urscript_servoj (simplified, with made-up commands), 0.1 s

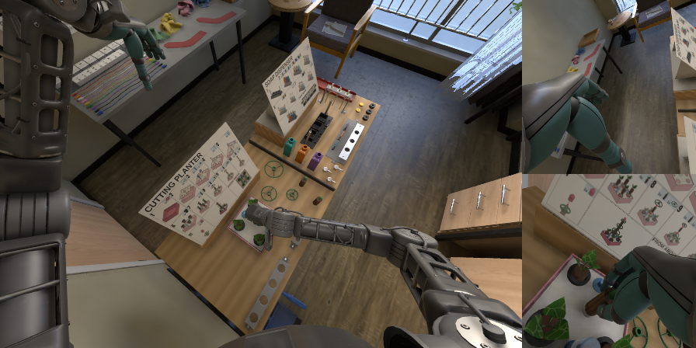R joints 22 36 -71 115 15 -56 30, 346 -8 135, -1 -1 -100, 69 72 -2, 19, tips 15 27 124, 24 61 125, 6 63 125, -10 43 56. L joints 79 26 -43 77 50 -94 22, 680 185 600, 0 0 -100, -98 18 0, 96, tips 15 12 123, 21 -106 124, 4 -106 125, -13 -107 122. Torso joints 553. Base. Head -10 66. Camera 219 -10 894, 40 -7 -91, -17 -99 0
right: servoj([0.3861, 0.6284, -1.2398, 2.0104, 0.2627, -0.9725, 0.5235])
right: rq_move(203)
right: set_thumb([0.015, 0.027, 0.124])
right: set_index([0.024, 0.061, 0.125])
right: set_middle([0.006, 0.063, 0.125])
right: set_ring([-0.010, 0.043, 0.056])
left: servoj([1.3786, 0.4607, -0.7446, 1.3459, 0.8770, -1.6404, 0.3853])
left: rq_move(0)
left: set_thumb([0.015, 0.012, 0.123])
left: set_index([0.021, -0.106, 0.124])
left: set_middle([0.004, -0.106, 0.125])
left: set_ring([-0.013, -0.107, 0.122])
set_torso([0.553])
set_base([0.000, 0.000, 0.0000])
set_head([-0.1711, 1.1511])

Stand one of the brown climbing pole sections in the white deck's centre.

right: servoj([0.3810, 0.6252, -1.2417, 1.9968, 0.2567, -0.9600, 0.5227])
right: rq_move(242)
right: set_thumb([0.017, 0.050, 0.117])
right: set_index([0.022, 0.049, 0.121])
right: set_middle([0.006, 0.052, 0.121])
set_base([0.000, 0.000, -0.0001])
set_head([-0.1683, 1.1497])
